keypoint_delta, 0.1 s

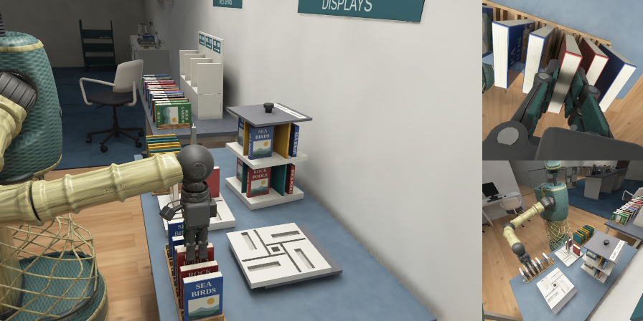R -92 563 756, 0 100 0, 31 0 -95, 20. Base. Camera 725, 1 39 92, 100 -4 0

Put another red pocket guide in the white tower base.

R500445499505500482493500519 B500500500
